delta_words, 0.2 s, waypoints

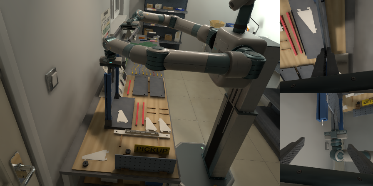R -98 361 1270, -39 47 -79, 86 -13 -50, 126. L -143 582 1076, 0 99 16, -100 0 4, 4. Base. Camera 861, 4 53 85, 100 -7 0

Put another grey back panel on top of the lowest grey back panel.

R right 0 tipaway 1 L down 2 near 1 tipaway 1 open 22 B500500500
